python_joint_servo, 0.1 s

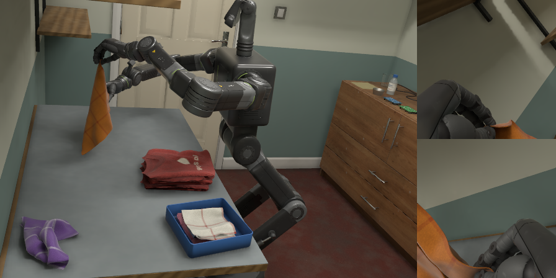R joints 60 55 -68 108 62 -17 76, 531 -89 159, 8 89 -45, 99 -3 12, 0, tips 15 40 125, 22 50 126, 5 50 125, -13 47 122, -28 49 109. L joints 104 44 -82 111 53 -39 50, 546 28 356, 49 -38 -78, -61 50 -62, 0, tips 14 -48 124, 20 -58 124, 4 -57 126, -13 -52 122, -28 -54 109. Torso joints 275. Base. Camera 586 1617 784, -26 -88 -40, -96 23 13
right.servo_j([1.055, 0.962, -1.195, 1.879, 1.085, -0.292, 1.333])
right.gripper.move(0.000)
right.move_thumb(0.015, 0.040, 0.125)
right.move_index(0.022, 0.050, 0.126)
right.move_middle(0.005, 0.050, 0.125)
right.move_ring(-0.013, 0.047, 0.122)
right.move_little(-0.028, 0.049, 0.109)
left.servo_j([1.810, 0.765, -1.437, 1.937, 0.919, -0.686, 0.879])
left.gripper.move(0.000)
left.move_thumb(0.014, -0.048, 0.124)
left.move_index(0.020, -0.058, 0.124)
left.move_middle(0.004, -0.057, 0.126)
left.move_ring(-0.013, -0.052, 0.122)
left.move_little(-0.028, -0.054, 0.109)
torso.move(0.275)
base.move(0.000, 0.000, 0.000)

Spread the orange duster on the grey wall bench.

right.servo_j([1.129, 0.990, -1.210, 1.880, 1.102, -0.371, 1.286])
right.move_thumb(0.018, 0.064, 0.116)
right.move_index(0.020, 0.036, 0.120)
right.move_middle(0.005, 0.045, 0.122)
left.servo_j([1.829, 0.745, -1.462, 1.879, 1.010, -0.662, 0.796])
left.move_thumb(0.017, -0.064, 0.117)
left.move_index(0.020, -0.051, 0.122)
left.move_middle(0.005, -0.051, 0.123)
left.move_ring(-0.013, -0.053, 0.122)
